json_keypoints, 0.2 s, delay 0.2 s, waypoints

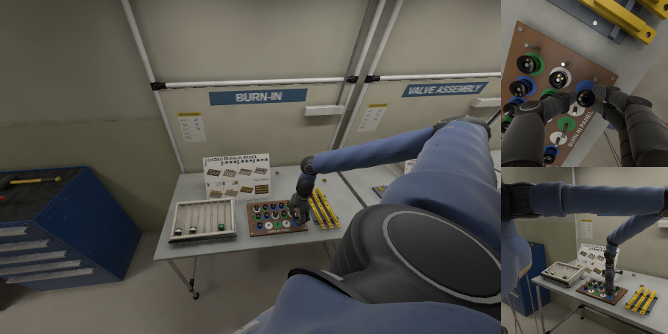R 406 -586 63, -1 0 -100, -99 10 1, 23, tips 0 -24 176, 15 23 178, -15 22 178. Base. Camera 122 -61 887, 62 -45 -64, -59 -81 0
{"arm": {"points": [408.1, -585.7, 183.4, 428.0, -587.8, 63.1, 384.8, -583.4, 63.7], "thumb": [0.0, -23.5, 176.0], "index": [15.2, 22.5, 177.6], "middle": [-15.2, 22.3, 177.6]}, "base": [0.0, 0.0, 0.000]}

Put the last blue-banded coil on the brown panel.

{"arm": {"points": [408.3, -586.2, 161.5, 421.4, -587.6, 41.3, 392.2, -584.7, 41.7], "thumb": [0.0, -15.3, 173.3], "index": [15.2, 16.1, 175.9], "middle": [-15.2, 15.7, 175.7]}, "base": [0.1, 0.1, 0.001]}
